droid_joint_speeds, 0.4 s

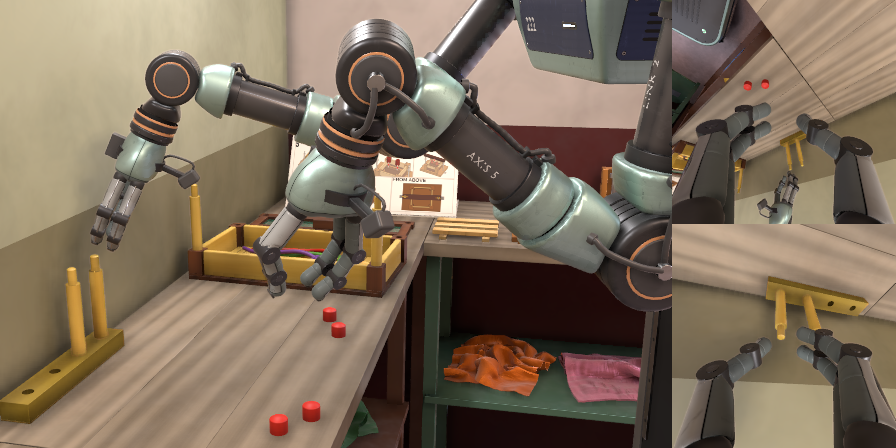R joints 33 -10 74 -10 -83 -86, 680 -166 982, 42 0 -91, 2 100 0, 28, tips 0 -23 146, 12 22 147, -12 22 147. L joints -2 -6 132 10 -112 -145, 425 163 1017, 30 -26 -92, 84 53 12, 28, tips 0 23 145, 12 -22 147, -12 -22 146. Torso joints 825. Base. Camera 436 926 1278, -6 -96 -26, -100 7 0

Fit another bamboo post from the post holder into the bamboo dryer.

[0.11, 0.05, -0.19, 0.04, 0.07, 0.04, 0.78, 0.000, 0.000, 0.000, 0.000, 0.000, 0.000, 0.000, 0.000, 0.000, 0.00, -0.01, 0.00, -0.01, 0.00, -0.01, 0.78, 0.000, 0.000, 0.000, 0.000, 0.000, 0.000, 0.000, 0.000, 0.000, 0.000, 0.000, 0.000, 0.000]
